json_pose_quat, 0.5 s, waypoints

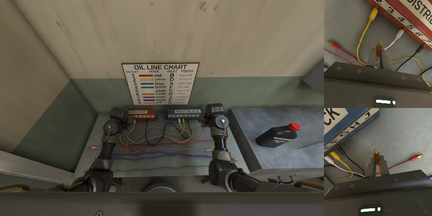R 539 -295 73, 10 -2 -100, -27 -96 -1, 12. L 524 245 78, 19 7 -98, 35 -94 0, 12. Base. Head 0 50. Camera 127 0 771, 64 0 -77, 0 -100 0
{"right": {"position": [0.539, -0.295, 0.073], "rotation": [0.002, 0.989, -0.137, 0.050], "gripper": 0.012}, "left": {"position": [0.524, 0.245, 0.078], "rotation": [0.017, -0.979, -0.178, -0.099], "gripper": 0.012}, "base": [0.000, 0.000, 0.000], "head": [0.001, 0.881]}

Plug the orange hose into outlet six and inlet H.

{"right": {"position": [0.581, -0.295, 0.042], "rotation": [0.000, 0.999, 0.008, 0.040], "gripper": 0.000}, "left": {"position": [0.571, 0.179, 0.043], "rotation": [0.000, -0.996, -0.011, -0.086], "gripper": 0.000}}
